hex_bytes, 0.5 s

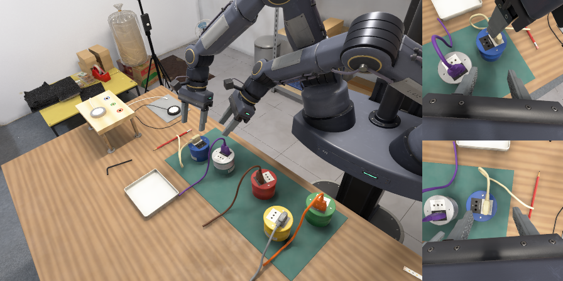R -123 583 713, -22 94 -26, -77 0 63, 69. L -19 600 703, -62 78 -9, -14 0 99, 53. Camera 709, -7 68 73, 99 11 0

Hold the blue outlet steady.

82D7F47FE7F17968118F582283983983C83E79F488
